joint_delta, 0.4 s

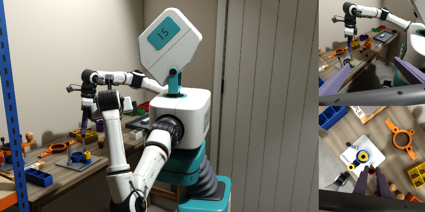R joints 104 12 -84 81 -84 93 41, 502 6 976, 15 9 -98, 48 -88 0, 20. L joints 4 68 63 131 -36 91 3, 236 232 1148, 32 -83 -46, -89 -43 16, 128. Torso joints 269. Base. Camera -239 1263 1515, 27 -92 -28, -96 -29 0

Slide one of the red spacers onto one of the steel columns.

R465510478529471465514480 B500500500
